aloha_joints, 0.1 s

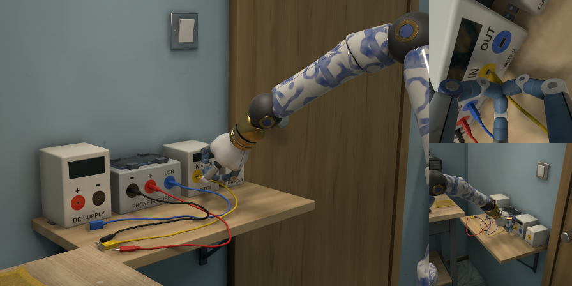R joints 37 27 46 106 -65 17 -121, 668 7 52, 70 4 -71, -71 7 -70, 1, tips 0 -5 130, 9 5 132, -9 6 132. Torso joints 382. Base. Camera -286 869 398, 72 -67 -20, -68 -73 0
[0.648, 0.470, 0.811, 1.858, -1.135, 0.301, -2.120, 0.01, 0.000, -0.005, 0.130, 0.009, 0.005, 0.132, -0.009, 0.006, 0.132, 0.382, 0.000, 0.000, 0.000]

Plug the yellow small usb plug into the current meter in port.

[0.656, 0.448, 0.808, 1.885, -1.135, 0.284, -2.109, 0.00, 0.000, -0.001, 0.127, -0.002, -0.001, 0.125, 0.002, -0.001, 0.125, 0.382, 0.000, 0.000, 0.000]
